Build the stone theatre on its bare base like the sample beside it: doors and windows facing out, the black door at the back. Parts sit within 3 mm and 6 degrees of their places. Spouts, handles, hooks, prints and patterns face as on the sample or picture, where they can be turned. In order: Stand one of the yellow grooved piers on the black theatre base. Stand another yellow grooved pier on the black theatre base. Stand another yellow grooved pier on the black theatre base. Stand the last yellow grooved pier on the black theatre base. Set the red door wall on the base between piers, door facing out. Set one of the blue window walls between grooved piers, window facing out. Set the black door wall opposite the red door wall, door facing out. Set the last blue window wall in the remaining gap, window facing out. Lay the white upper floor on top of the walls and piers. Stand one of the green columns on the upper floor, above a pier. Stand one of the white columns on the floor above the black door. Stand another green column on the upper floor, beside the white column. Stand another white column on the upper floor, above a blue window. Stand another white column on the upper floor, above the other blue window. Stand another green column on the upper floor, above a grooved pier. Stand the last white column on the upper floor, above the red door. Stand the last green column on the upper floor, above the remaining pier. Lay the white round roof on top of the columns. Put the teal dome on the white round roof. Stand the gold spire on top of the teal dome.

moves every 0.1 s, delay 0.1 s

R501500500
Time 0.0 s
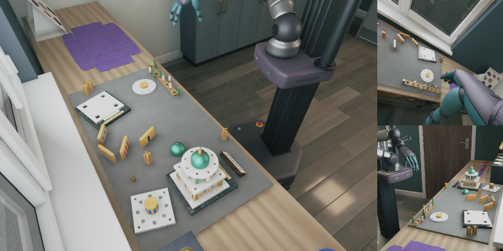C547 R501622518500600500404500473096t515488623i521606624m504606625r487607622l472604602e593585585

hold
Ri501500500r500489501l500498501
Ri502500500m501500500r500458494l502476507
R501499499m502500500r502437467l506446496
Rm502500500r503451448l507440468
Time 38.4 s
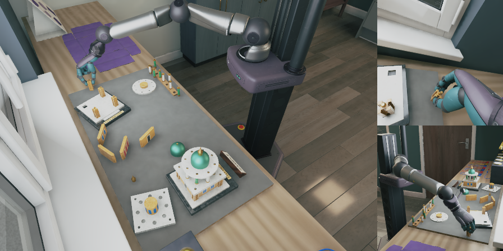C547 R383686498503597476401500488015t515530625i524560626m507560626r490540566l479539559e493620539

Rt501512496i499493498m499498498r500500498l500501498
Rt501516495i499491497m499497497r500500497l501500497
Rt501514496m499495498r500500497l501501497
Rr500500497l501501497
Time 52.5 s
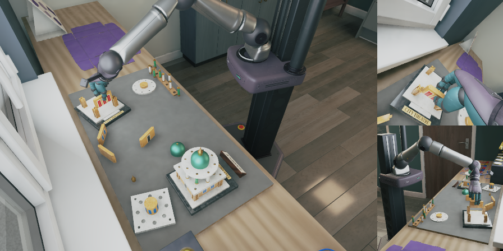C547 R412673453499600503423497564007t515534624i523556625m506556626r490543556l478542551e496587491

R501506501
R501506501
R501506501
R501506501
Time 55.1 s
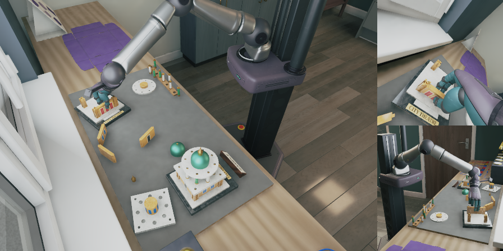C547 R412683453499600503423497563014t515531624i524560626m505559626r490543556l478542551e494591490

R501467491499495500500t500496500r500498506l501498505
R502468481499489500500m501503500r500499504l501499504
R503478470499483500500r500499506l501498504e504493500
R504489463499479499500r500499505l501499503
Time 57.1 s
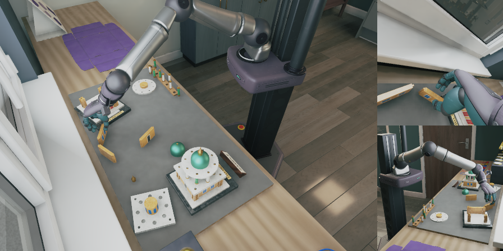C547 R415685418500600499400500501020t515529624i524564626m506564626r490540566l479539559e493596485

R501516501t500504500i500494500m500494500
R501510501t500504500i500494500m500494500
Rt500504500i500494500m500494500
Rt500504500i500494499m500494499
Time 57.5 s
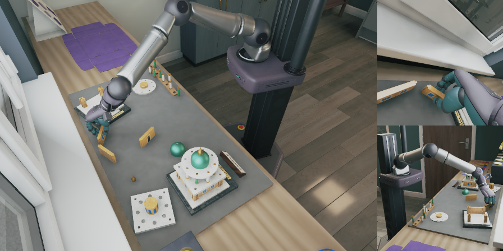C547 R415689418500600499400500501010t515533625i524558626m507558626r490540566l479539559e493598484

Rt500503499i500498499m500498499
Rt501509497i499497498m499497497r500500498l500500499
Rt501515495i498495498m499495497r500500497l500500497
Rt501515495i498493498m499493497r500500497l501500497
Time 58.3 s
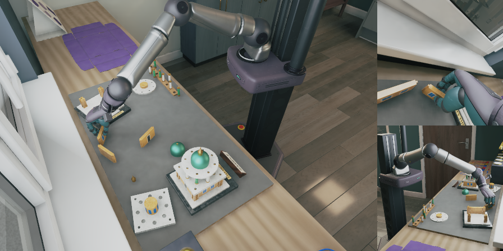C547 R415689418500600499400500501007t515534624i524556626m506556625r490540561l479540555e493598484

Rr500501497l500500498
R501494501
R501484501l500501498
R500471503500499500500r499501498e503488508
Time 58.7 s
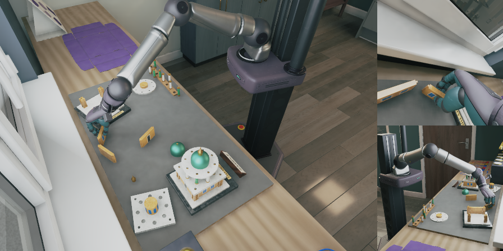C547 R415689418500600499400500501007t515534624i524556625m506557626r490541558l479540553e493597484

R500459507500497500500e504482515
R500454516500492500500e505477526
R499456529500487501500r500502499l500501499e506475540
R498464539500482501500
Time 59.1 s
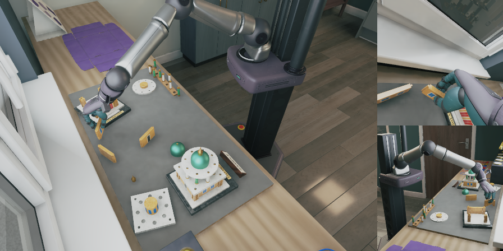C547 R415676421500600500400500496007t515534624i524556625m506557626r490542556l478541551e495590492

R497475545499479501500
R498483546499478500500
R498488546499478500500
R498489546499478501500
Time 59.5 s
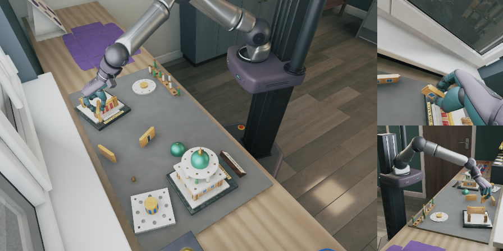C547 R414668435499600499404499473007t515534624i524556625m506557626r490543556l478542551e496586510

R498490546499478501500e503515558
R498490547499478501500e503522558
R498490547500478501500e504528556
R497491547500478501500
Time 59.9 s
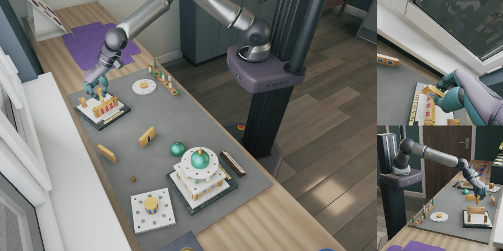C547 R413665451499600498414498449007t515534624i524556625m506557626r490543556l478542551e498591530

R497494546500478501500
R498500542499479501500
R499508534499483501500
R500514523500488500500
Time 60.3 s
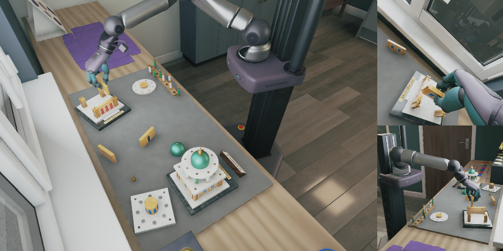C547 R412664465498600497429497430007t515534624i524556625m506557626r490543556l478542551e499602544

R500515512
R501511505
R501506501500499500500
hold
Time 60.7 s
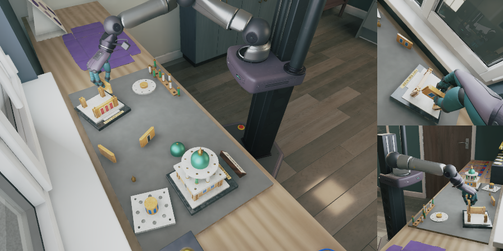C547 R411668470499600497434497425007t515534624i524556625m506557626r490543556l478542551e499606546

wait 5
R501498499
hold
hold
hold
hold
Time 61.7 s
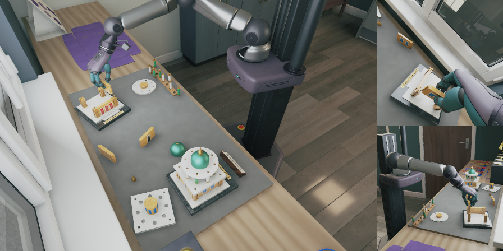C547 R411669470499600497435497424007t515534624i524556625m506557626r490543556l478542551e499606545

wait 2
R501500500
R501503500500501501500
R501505500501502501500
R501506500501502500500
R501506499
R501506499500501500500
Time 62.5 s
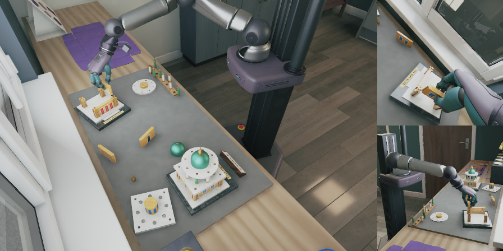C547 R411670470498600498433497425007t515534624i524556625m506557626r490543556l478542551e499606545

R501506500
R501506500
R501506501
R501507500
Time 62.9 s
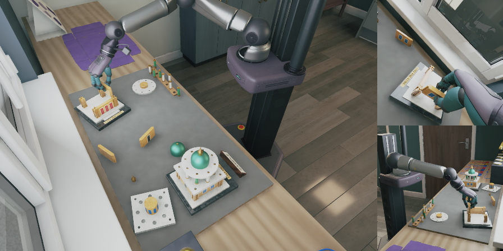C547 R411673470498600498433497426007t515534624i524556625m506557626r490543556l478542551e499607545

R501506500e498508501
R501506500
R501506500
R501507500
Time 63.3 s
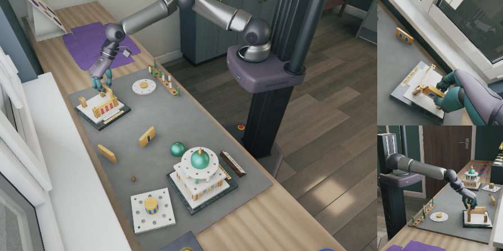C547 R411675470498600498433497426007t515534624i524556625m506557626r490543556l478542551e498609545

R501506500
R501506500
R501506500
R502507500
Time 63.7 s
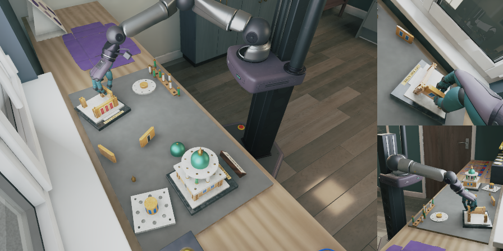C547 R411678470498600498433497426007t515534624i524556625m506557626r490543556l478542551e498610545

R501507500
R501506500
R501506500
R501506500
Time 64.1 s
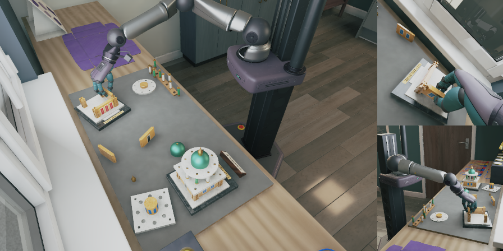C547 R411681470498600498433497426007t515534624i524556625m506557626r490543556l478542551e498611545

R501506500
R501506500
hold
hold
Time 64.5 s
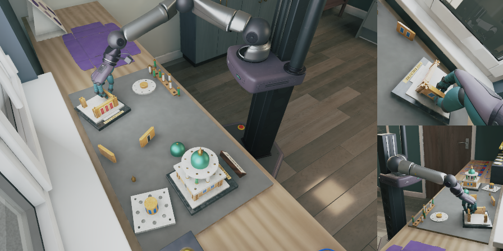C547 R411683470498600498433497426007t515534624i524556625m506557626r490543556l478542551e497612545

hold
R501500500t501511497i498494498m500495498
R501500500500499500500t500504499i499498499m500498499
Rt500499500i500501500m500501500
R501498500t500497500i501503500m500503500
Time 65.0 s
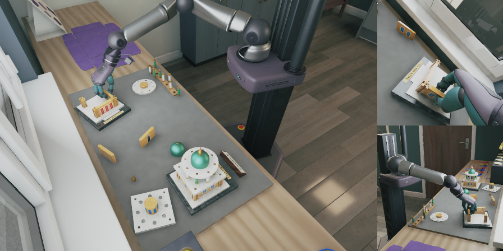C547 R411683470498600498433497425009t515533624i523557626m506557626r490543556l478542551e497612545

R501487500t500495500i500505500m500505500
R502474499t500490500i500511500m500511500r500498504l500499504
R507468493500495500500t500494500i500509500m500509500l500499503
R514470486500488500500r500498507l501498506e501497500
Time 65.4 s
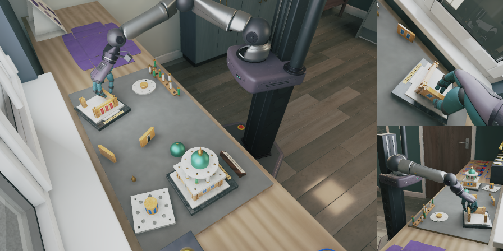C547 R412677469498600498434497425027t515525624i524567625m506567626r490541559l478541553e498609545

R520479479501481500500r500500504l501499503
R523487476501477500500r500500504l500500503
R524493473501476500500l500500502
R525497473500476500500r500500502
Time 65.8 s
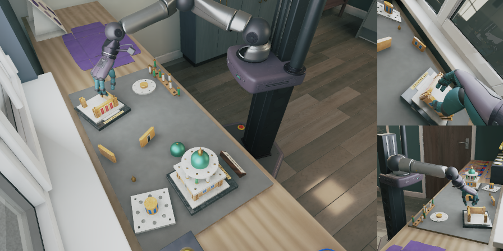C547 R419672462498600499454498411029t515525624i524569625m506569626r490541564l478540558e497611544

R525499473500476500500r500500502
R525499473500475500500l501500501
R525500473500475500500r500499501e490515485
R525500473500475500500e490516484
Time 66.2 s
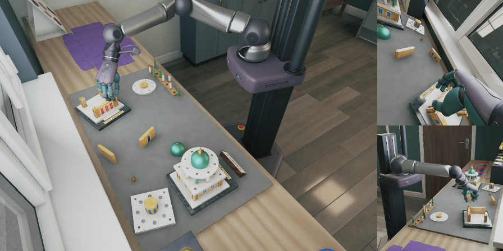C547 R427672453499600499481498402029t515525624i524569625m506569626r490541566l479539559e494615541

R526500473500475500500
R525500474501475500500
R525500473501476500500
R525501473501476500500
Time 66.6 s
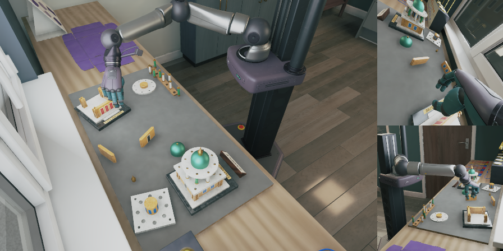C547 R435672444499600499510499401029t515525624i524569625m506569626r490540566l479539559e491618534

R525501473500476500500
R525500474500475500500
R525500474500475500500e490509469
R525500473500475499500
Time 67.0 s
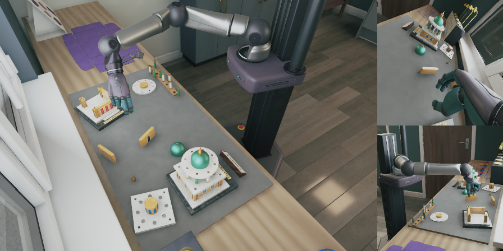C547 R443672435499600499538500407029t515525624i524569625m506569626r490540566l479540559e488620525

R526500473501476499500
R525501473501476500500
R525502474500475500500
R525505474500475500500
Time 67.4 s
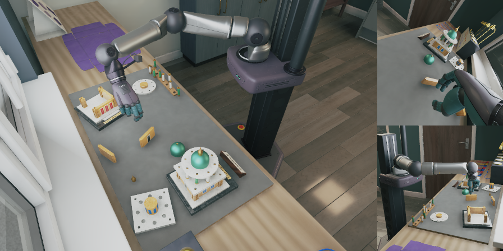C547 R451673425499600500563500422029t515525624i524569625m506569626r490540566l479540559e486622514

R525509474500476500500
R524514475501477500500e498511462
R519520481501482500500
R514524487500487499500
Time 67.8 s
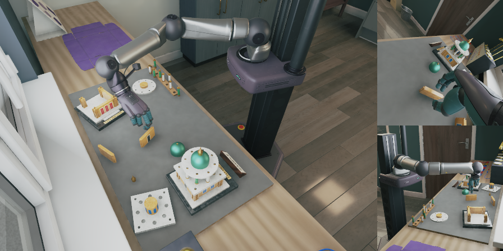C547 R459677417500600500581500442029t515525624i524569625m506569626r490540566l479540559e485625502

R508519494
R504510498500497500500
hold
hold
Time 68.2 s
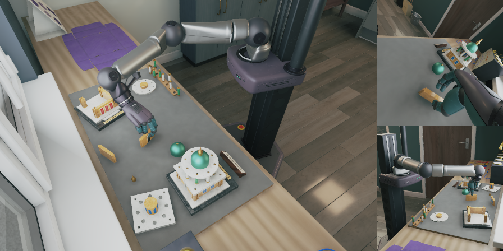C547 R461682415500600500584500447029t515525624i524569625m506569626r490540566l479540559e485627499

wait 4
R500499502
hold
hold
R501499501
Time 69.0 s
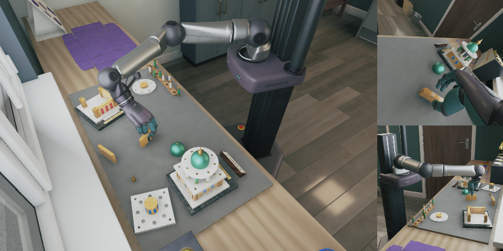C547 R461682415500600500584500447029t515525624i524569625m506569626r490540566l479540559e485627499

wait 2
R500508501t500505500i500495500m500494500
R500516500
R500520500t500505500i500495500m500494500
R501516500t500504500i500494500m500494500
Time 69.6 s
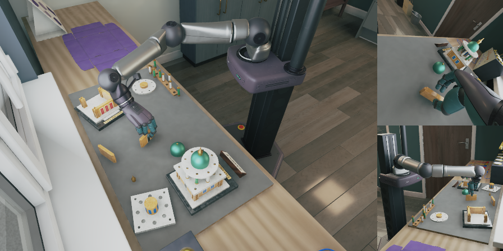C547 R461685415500600500584500447020t515529624i524564626m506563626r490540566l479540559e485629499

R501510501t500504500i500495500m500494500
Rt500504500i500494500m500494500
Rt500504500i500494500m500494499
Rt500499500i500494500m500499499
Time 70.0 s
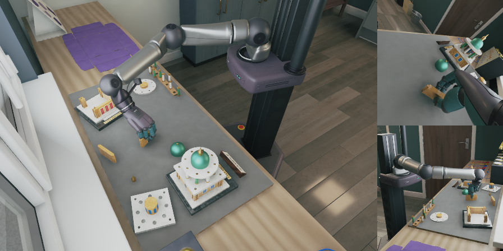C547 R461689415500600500584500447010t515533625i524558626m506557626r490540566l479540559e485630499

Rt500504499i499498499m500498499
Rt501510497i499497498m500496498r500500498l500500499
Rt502516495i498495497m500493497r500500497l500500497
Rt502516495r500500497
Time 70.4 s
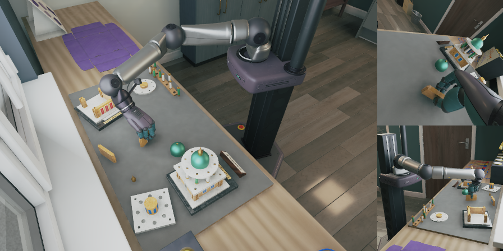C547 R461689415500600500584500446008t515533624i524556625m506556626r490540565l479540558e485630499

Ri499493498m499492497r500500497l501500498
Rr500500497l501501498
Rr500500497l501501498
Ri498493497r500500497l500500498
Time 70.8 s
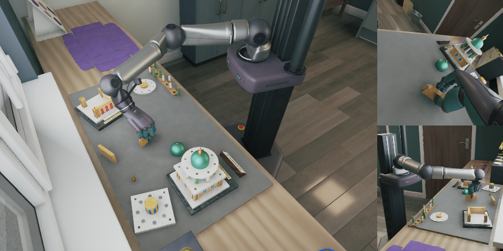C547 R461689415500600500584500446007t515534624i524556626m506556626r490540561l479540555e485630499

R501494501r500500497l500500498
R501485501
R499477503500503500500r500501498l500501498e500492505
R495473507500510500500
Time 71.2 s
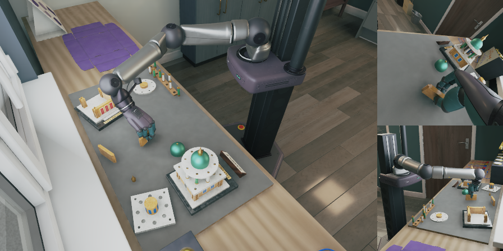C547 R461686415500600500584500446007t515534624i524556625m506556626r490540558l479540553e485628499

R493476512499516501500
R492480516499521501500t501515495r499501499l500501499
R495485519499523502500
R498489521499524502500
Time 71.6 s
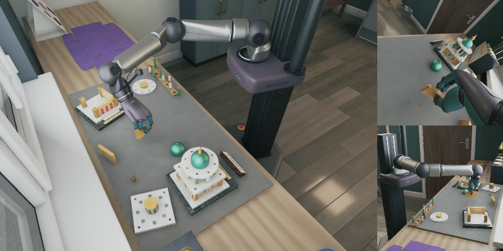C547 R458679419499600500573501432007t515534624i524556625m506556626r490541557l478542551e485625510

R501491522498524502500r500502499e508494549
R504492523497524503500
R507492524497524503500
R509492525497523504500
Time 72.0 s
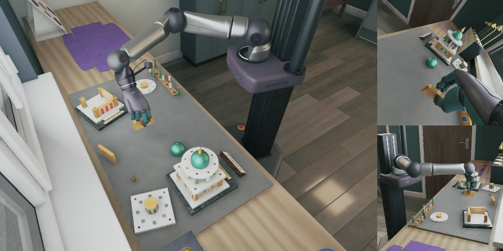C547 R458676426496600499551501414007t515534624i524556625m506556626r490543556l478542551e488621527

R511494525497523504500
R512494525496523504500
R513495526496523503500e524481544
R513495526495524503500e526479541
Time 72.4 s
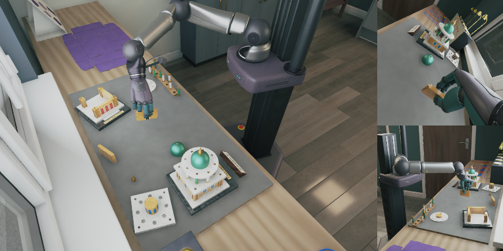C547 R462674435490599497523499403007t515534624i524556625m506556626r490543556l478542551e495615542

R513495526495524503500e528474537
R513495526495523503500e530468533
R512495525495523503500e530463525
R510494524495523503500e531458519
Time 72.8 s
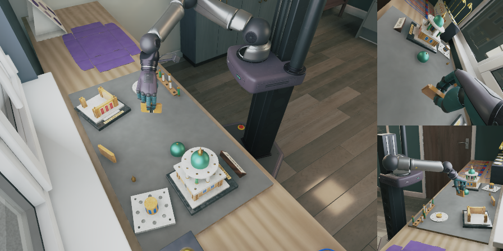C547 R465673443486599494499494400007t515534624i524556625m506556626r490543556l478542551e505605554

R507494523495523503500e531452510
R505495523495524502500e531444499
R502495521495524501500e530437486
R500495520495523500500e526446484
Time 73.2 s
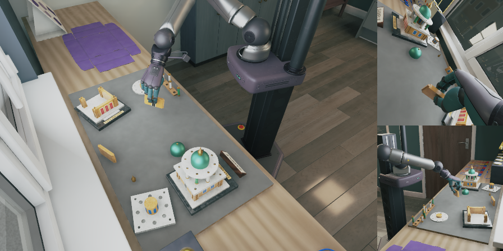C547 R467671451481598493472488405007t515534624i524556625m506556626r490543556l478542551e515587555

R497495518495522500500e518472495
R493495516494523499500t500514495e510498509
R488495515494524499500e503517518
R482494514494524499500
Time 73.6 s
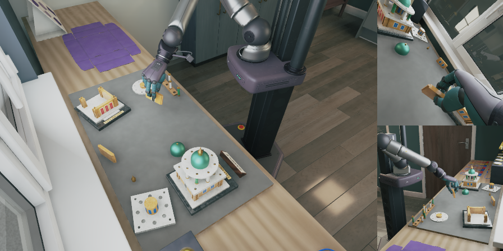C547 R465670457480598493448483416007t515534624i524556625m506556626r490543556l478542551e520582556

R479493512495524498500
R475494511496524498500
R472494509496524497500
R469494508497524497500
